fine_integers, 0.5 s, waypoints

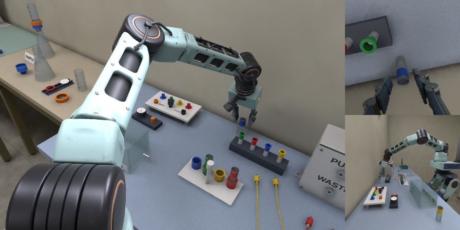R 734 35 842, 37 1 -93, -5 100 -1, 46. Base. Camera -39 -191 1443, 64 46 -62, 60 -80 2
73355,3462,84150,-674,27659,35,4578,0,0,0

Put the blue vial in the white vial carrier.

73322,3437,84156,-674,27659,33,1881,-5,26,0
